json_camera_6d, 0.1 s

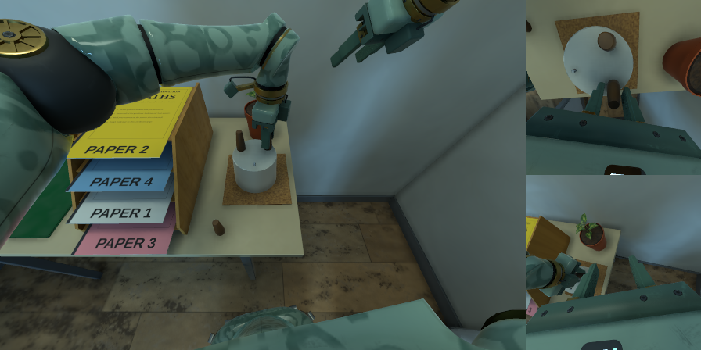R 176 -239 353, -28 0 96, 91 -32 27, 55. L 13 -96 472, -2 59 81, 30 -77 57, 31. Base. Head -10 53. Camera 455, 0 -60 -80
{"right": {"position": [0.176, -0.239, 0.353], "rotation": [-0.304, -0.949, -0.089, 0.910, -0.317, 0.268], "gripper": 0.055}, "left": {"position": [0.013, -0.096, 0.472], "rotation": [-0.955, -0.251, 0.159, 0.296, -0.766, 0.570], "gripper": 0.031}, "base": [0.000, 0.000, 0.000], "head": [-0.169, 0.921]}

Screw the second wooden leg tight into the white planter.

{"right": {"position": [0.175, -0.239, 0.353], "rotation": [-0.304, -0.948, -0.089, 0.910, -0.317, 0.268], "gripper": 0.055}, "left": {"position": [0.013, -0.096, 0.471], "rotation": [-0.988, 0.112, -0.106, -0.153, -0.798, 0.583], "gripper": 0.031}, "base": [0.000, 0.000, 0.000], "head": [-0.169, 0.920]}
